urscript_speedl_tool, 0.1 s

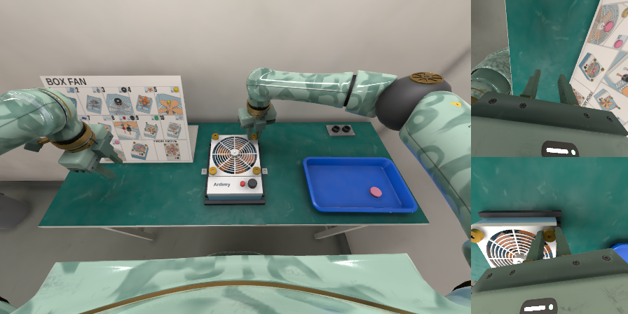R 67 476 388, 0 100 1, 97 0 23, 22. L -347 422 228, 0 100 -1, 4 0 100, 36. Base. Camera 563, 0 85 53, 100 0 0

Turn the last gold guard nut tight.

speedl(in_tool([0.000, 0.000, 0.000, -0.03, 0.02, 0.25]), a=5) # right
rq_move(255) # right
speedl(in_tool([0.000, 0.000, 0.000, 0.00, 0.00, 0.00]), a=5) # left
rq_move(172) # left
set_base([0.000, 0.000, 0.00])
